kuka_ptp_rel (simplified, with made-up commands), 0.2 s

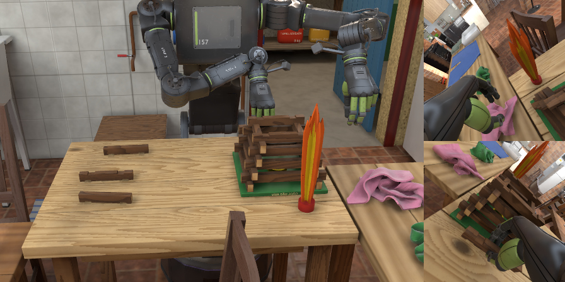R joints 55 -10 -92 109 20 -113 97, 288 151 89, 0 0 -100, 100 10 0, 13, tips 15 33 124, 24 62 125, 6 61 125, -9 40 59, -21 39 54. L joints 81 67 -76 103 65 -68 40, 534 338 222, -1 0 -100, -100 -2 1, 30, tips 15 -24 124, 24 -69 125, 6 -70 125, -10 -40 66, -22 -40 59. Torso joints 443. Base. Camera 1632 -93 733, -89 4 -46, 5 100 -1

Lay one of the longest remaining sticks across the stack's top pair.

R: PTP_REL {A1 9.21, A2 0.12, A3 2.90, A4 3.84, A5 9.96, A6 1.27, A7 -1.25}
R: GRIP(0.1)
R: SET_ring({ring_x 0.1, ring_y 0.4, ring_z -1.3})
R: SET_little({little_x -0.1, little_y 0.5, little_z -1.0})
L: PTP_REL {A1 0.10, A2 0.01, A3 0.04, A4 0.01, A5 0.08, A6 -0.11, A7 -0.04}
L: GRIP(30.1)
SET_torso({t1 -0.9})
